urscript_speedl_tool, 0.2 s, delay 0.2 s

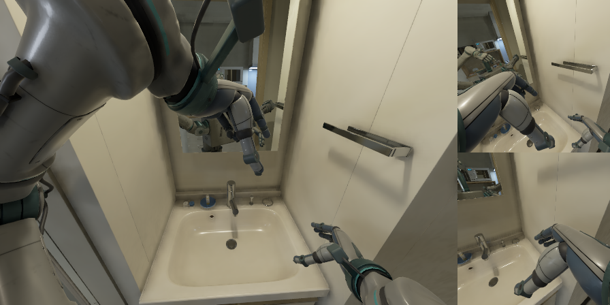R 208 380 264, -43 72 55, 70 -12 71, 93, tips 15 -10 122, 21 103 119, 4 105 123, -13 105 119, -28 101 98. L 56 95 249, 54 84 9, -24 25 -94, 54, tips 15 16 120, 21 -77 123, 5 -29 84, -8 -26 81, -16 -28 72. Camera 652, 0 42 91, 100 0 0

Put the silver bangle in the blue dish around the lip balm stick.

speedl(in_tool([0.000, 0.000, 0.000, 0.00, 0.00, 0.00]), a=5) # right
rq_move(0) # right
set_thumb([0.000, 0.000, 0.000]) # right
set_index([0.000, 0.000, 0.000]) # right
set_middle([0.000, 0.000, 0.000]) # right
set_ring([0.000, 0.000, 0.000]) # right
set_little([0.000, 0.000, 0.000]) # right
speedl(in_tool([0.037, -0.100, 0.242, -0.25, -0.08, 0.58]), a=5) # left
rq_move(107) # left
set_thumb([0.000, 0.000, 0.000]) # left
set_index([0.000, 0.000, 0.000]) # left
set_middle([0.000, 0.000, 0.000]) # left
set_ring([0.000, 0.000, 0.000]) # left
set_little([0.000, 0.000, 0.000]) # left
